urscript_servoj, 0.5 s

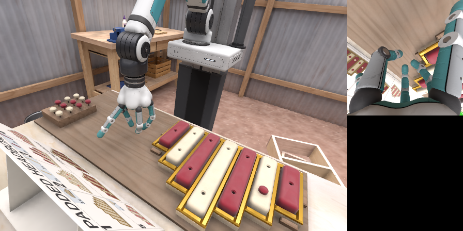R joints -8 41 99 1 40 -82, 605 84 113, 0 1 -100, 0 100 1, 29, tips 0 -22 147, 111 -36 131, 13 18 147, -13 18 146, -113 -37 129. Torso joints 718. Base. Camera 961 424 474, -73 -41 -54, -54 84 9
servoj([-0.1461, 0.7155, 1.7271, 0.0125, 0.6985, -1.4339])
rq_move(209)
set_thumb([0.000, -0.022, 0.147])
set_index([0.111, -0.036, 0.131])
set_middle([0.013, 0.018, 0.147])
set_ring([-0.013, 0.018, 0.146])
set_little([-0.113, -0.037, 0.129])
set_torso([0.718])
set_base([0.000, 0.000, 0.0000])

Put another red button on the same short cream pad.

servoj([0.0813, 0.7349, 1.6910, 0.0029, 0.7160, -1.6529])
set_thumb([0.000, -0.022, 0.146])
set_index([0.113, -0.037, 0.129])
set_middle([0.013, 0.018, 0.146])
set_ring([-0.013, 0.017, 0.146])
set_base([0.000, 0.000, -0.0001])
